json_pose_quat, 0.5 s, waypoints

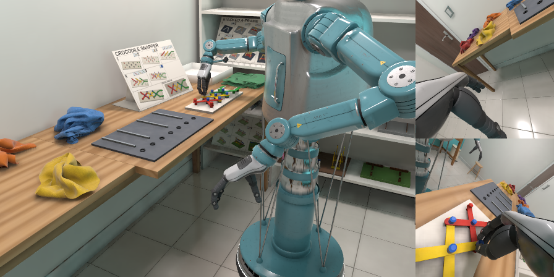R 311 -517 55, 0 0 -100, 56 83 0, 7, tips 15 36 124, 24 58 126, 7 58 125. L 348 400 27, 0 0 -100, -100 0 0, 96, tips 15 12 123, 21 -106 124, 4 -106 125. Base. Camera 540 1181 569, -13 -90 -41, -99 14 0
{"right": {"position": [0.311, -0.517, 0.055], "rotation": [0.001, -0.291, -0.957, 0.001], "gripper": 0.007, "thumb": [0.015, 0.036, 0.124], "index": [0.024, 0.058, 0.126], "middle": [0.007, 0.058, 0.125]}, "left": {"position": [0.348, 0.400, 0.027], "rotation": [0.000, -0.707, 0.707, 0.000], "gripper": 0.096, "thumb": [0.015, 0.012, 0.123], "index": [0.021, -0.106, 0.124], "middle": [0.004, -0.106, 0.125]}, "base": [0.000, 0.000, 0.000]}

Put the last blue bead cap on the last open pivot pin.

{"right": {"position": [0.311, -0.516, 0.046], "rotation": [0.002, -0.293, -0.956, 0.002], "gripper": 0.000, "thumb": [0.016, 0.044, 0.122], "index": [0.023, 0.054, 0.124], "middle": [0.006, 0.055, 0.124]}}
